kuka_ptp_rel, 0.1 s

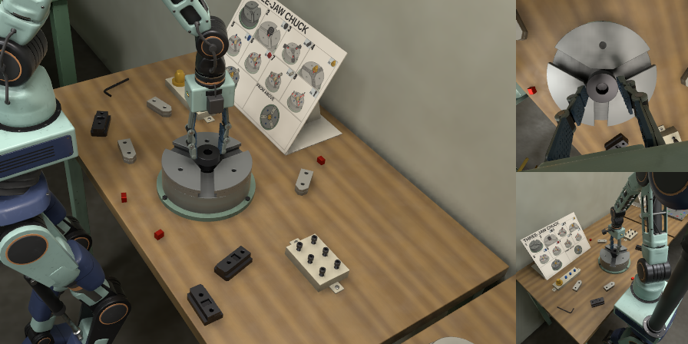R joints 39 22 9 124 -5 35 -103, 365 -205 124, 1 0 -100, 97 -24 1, 55. Torso joints 395. Base. Camera -235 -1162 1049, 46 59 -66, 83 -56 8

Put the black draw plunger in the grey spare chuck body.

PTP_REL {A1 -0.08, A2 0.32, A3 -0.05, A4 0.04, A5 -0.09, A6 -0.36, A7 0.11}
GRIP(41.5)
